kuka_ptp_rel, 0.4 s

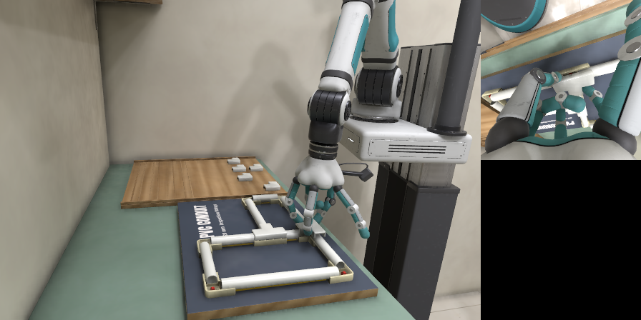R joints -57 26 124 -4 28 29, 306 362 53, 4 1 -100, 85 52 4, 43, tips 0 -11 145, 111 -36 130, 29 39 146, -17 23 147, 20 6 93. Torso joints 728. Base. Camera 468 1034 387, 1 -96 -28, -100 -1 3

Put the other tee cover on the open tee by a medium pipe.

PTP_REL {A1 0.05, A2 0.81, A3 -0.04, A4 -0.10, A5 -0.78, A6 0.07}
GRIP(28.4)
